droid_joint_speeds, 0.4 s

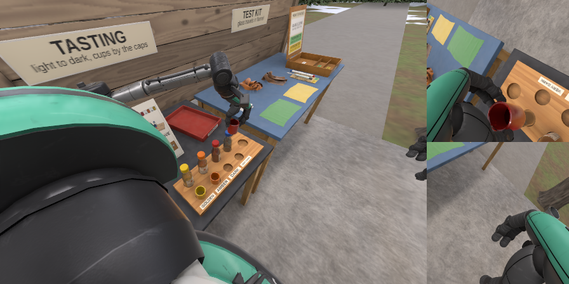R joints 81 49 -68 110 -121 82 -130, 520 -134 311, 0 0 -100, 99 14 0, 50, tips 15 14 124, 24 79 125, 6 79 126, -10 40 66, -21 39 59. L joints 34 76 -27 124 66 -78 19, 422 306 241, -12 19 -97, -94 30 17, 33, tips 15 -20 124, 24 -69 126, 6 -67 125, -11 -43 56, -22 -42 51. Torso joints 346. Base. Head 45 45. Camera 74 58 584, 47 50 -73, 71 -71 -3

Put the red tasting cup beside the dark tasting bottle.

[0.00, 0.00, 0.00, 0.00, 0.00, 0.00, 0.00, 0.48, 0.000, 0.000, 0.000, 0.000, 0.000, 0.000, 0.000, 0.000, 0.000, 0.000, 0.000, 0.000, 0.000, 0.000, 0.000, -0.17, -0.16, -0.19, 0.02, -0.33, 0.18, 0.02, 0.81, 0.000, 0.000, 0.000, 0.000, 0.000, 0.000, 0.000, 0.000, 0.000, 0.000, 0.000, 0.000, 0.000, 0.000, 0.000, 0.000, 0.000, 0.000, 0.000, 0.00, 0.00]
